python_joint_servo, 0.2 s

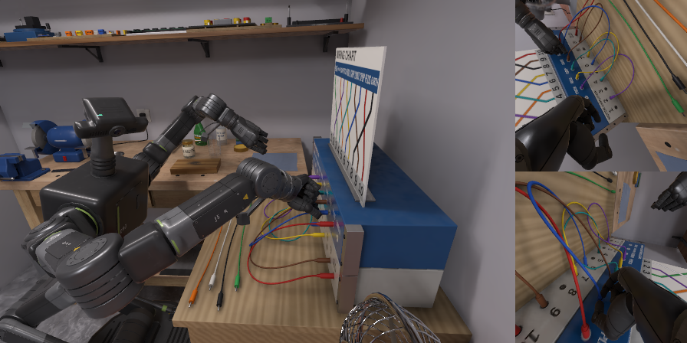R joints 124 36 -91 79 103 -47 -74, 707 -119 143, 82 -3 -58, -8 98 -16, 1, tips 19 35 106, 18 57 108, 6 45 63, -10 43 56, -22 42 51. L joints 152 48 -104 113 82 -77 -16, 540 228 196, 56 61 -56, -55 78 31, 12, tips 18 -28 106, 18 -66 108, 6 -43 75, -10 -40 66, -21 -39 60. Torso joints 135. Base. Camera 612 -694 513, -9 91 -41, 100 8 -4
right.servo_j([2.156, 0.636, -1.592, 1.373, 1.799, -0.822, -1.293])
right.gripper.move(0.001)
right.move_thumb(0.019, 0.035, 0.106)
right.move_index(0.018, 0.057, 0.108)
right.move_middle(0.006, 0.045, 0.063)
right.move_ring(-0.010, 0.043, 0.056)
right.move_little(-0.022, 0.042, 0.051)
left.servo_j([2.658, 0.830, -1.818, 1.967, 1.424, -1.347, -0.277])
left.gripper.move(0.012)
left.move_thumb(0.018, -0.028, 0.106)
left.move_index(0.018, -0.066, 0.108)
left.move_middle(0.006, -0.043, 0.075)
left.move_ring(-0.010, -0.040, 0.066)
left.move_little(-0.021, -0.039, 0.060)
torso.move(0.135)
base.move(0.000, 0.000, 0.000)

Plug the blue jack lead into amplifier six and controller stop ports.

right.servo_j([2.146, 0.625, -1.586, 1.342, 1.806, -0.822, -1.316])
right.gripper.move(0.000)
right.move_thumb(0.021, 0.056, 0.093)
right.move_index(0.023, 0.038, 0.094)
left.servo_j([2.656, 0.829, -1.818, 1.963, 1.423, -1.345, -0.279])
left.move_thumb(0.018, -0.027, 0.107)
left.move_index(0.018, -0.067, 0.108)
left.move_little(-0.021, -0.040, 0.060)
